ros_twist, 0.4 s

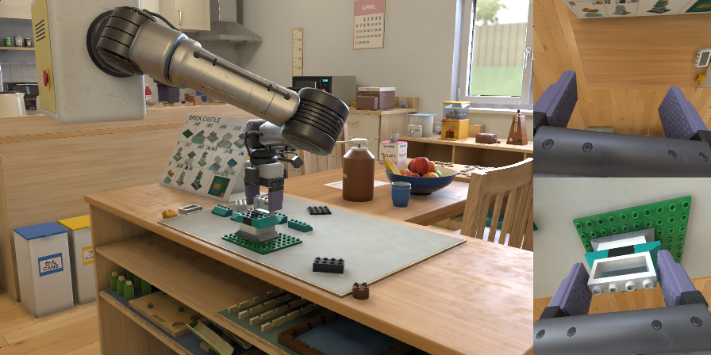R 376 -140 99, 0 0 -100, 19 -98 0, 74. L 372 525 334, 0 0 -100, 0 -100 0, 94. Base. Camera -235 -1213 413, 49 85 -20, 87 -50 -1

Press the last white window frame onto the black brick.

right_twist: {linear: {x: 0.000, y: 0.000, z: 0.107}, angular: {x: 0.00, y: 0.00, z: 0.00}}
right_gripper: {position: 0.074}
left_twist: {linear: {x: 0.000, y: 0.000, z: 0.000}, angular: {x: 0.00, y: 0.00, z: 0.00}}
left_gripper: {position: 0.094}
cmd_vel: {linear: {x: 0.000, y: 0.000}, angular: {z: 0.000}}
